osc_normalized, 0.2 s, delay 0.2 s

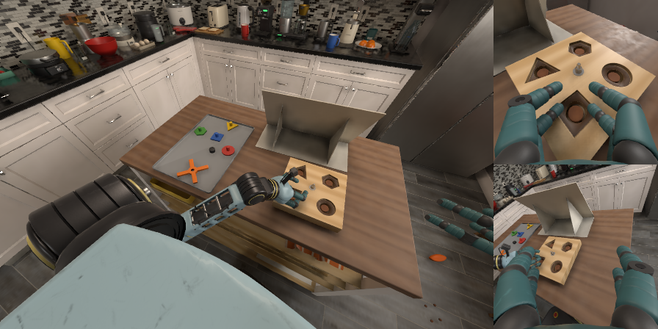R 463 -239 1113, 64 60 -47, 53 -80 -29, 112, tips 19 -66 131, 19 66 131, -19 66 131, -19 -66 131. L 456 69 925, 69 -42 -59, -52 -86 0, 36, tips 19 26 131, 19 -26 131, -19 -26 131, -19 26 131. Base. Head 35 51. Camera 114 42 1433, 51 36 -78, 57 -82 0

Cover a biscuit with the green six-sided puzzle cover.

[0.000, 0.000, 0.000, 0.000, 0.000, 0.000, -1.00, 0.000, 0.000, 0.000, 0.000, 0.000, 0.000, 0.000, 0.000, 0.000, 0.000, 0.000, 0.000, 0.067, 0.248, 0.071, 0.000, 0.001, 0.111, 0.37, 0.000, 0.000, 0.000, 0.000, 0.000, 0.000, 0.000, 0.000, 0.000, 0.000, 0.000, 0.000, 0.000, 0.000, 0.000, 0.000, 0.000]
